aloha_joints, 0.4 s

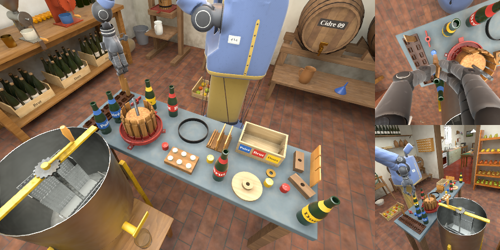R joints 9 134 -19 126 -57 30 71, 455 -620 306, 1 0 -100, 61 79 1, 3, tips 0 -14 177, 15 12 179, -15 12 178. Torso joints 609. Base. Camera 1216 -144 824, -65 -10 -75, -17 99 1
[0.158, 2.335, -0.338, 2.193, -0.989, 0.523, 1.241, 0.02, 0.000, -0.014, 0.177, 0.015, 0.012, 0.179, -0.015, 0.012, 0.178, 0.609, 0.000, 0.000, 0.000]

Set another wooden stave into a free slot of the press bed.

[-0.037, 2.296, -0.071, 2.172, -1.030, 0.510, 1.643, 0.00, 0.000, -0.005, 0.173, 0.015, 0.006, 0.176, -0.015, 0.007, 0.176, 0.609, 0.000, 0.000, 0.000]
